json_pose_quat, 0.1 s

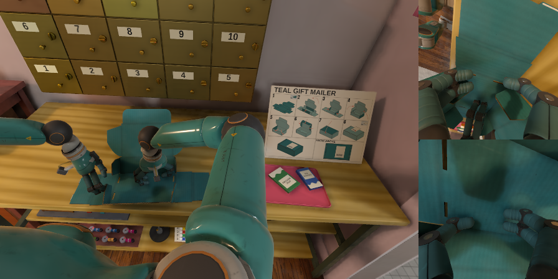R 522 -36 4, 11 9 -99, -41 91 4, 45, tips 0 -31 130, 12 31 131, -12 31 131. L 474 128 32, 0 -30 -95, 93 35 -11, 47, tips 0 33 130, 12 -31 130, -12 -31 130. Base. Camera 28 -230 651, 75 0 -66, 3 -100 4
{"right": {"position": [0.522, -0.036, 0.004], "rotation": [0.065, -0.211, 0.975, 0.033], "gripper": 0.045, "thumb": [0.000, -0.031, 0.130], "index": [0.012, 0.031, 0.131], "middle": [-0.012, 0.031, 0.131]}, "left": {"position": [0.474, 0.128, 0.032], "rotation": [0.085, 0.556, 0.817, -0.125], "gripper": 0.047, "thumb": [0.000, 0.033, 0.130], "index": [0.012, -0.031, 0.130], "middle": [-0.012, -0.031, 0.130]}, "base": [0.000, 0.000, 0.000]}

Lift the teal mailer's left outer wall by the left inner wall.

{"right": {"position": [0.521, -0.036, -0.007], "rotation": [0.066, -0.210, 0.975, 0.030], "gripper": 0.049, "thumb": [0.000, -0.032, 0.131], "index": [0.012, 0.037, 0.136]}, "left": {"position": [0.468, 0.137, 0.029], "rotation": [0.118, 0.592, 0.785, -0.137], "middle": [-0.012, -0.031, 0.131]}}
